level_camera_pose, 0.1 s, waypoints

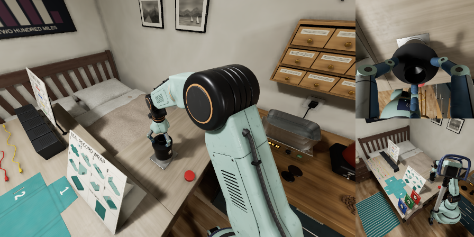R -87 550 450, 1 100 -1, 98 -1 20, 76, tips 0 -46 147, 40 23 147, -40 23 147. Base. Camera 719, 0 66 75, 100 0 0
R478637362501600499598499520076t500500500i500500500m500500500 B500500500

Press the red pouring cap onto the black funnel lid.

R479632362501600499598499520077i501501500m499501500
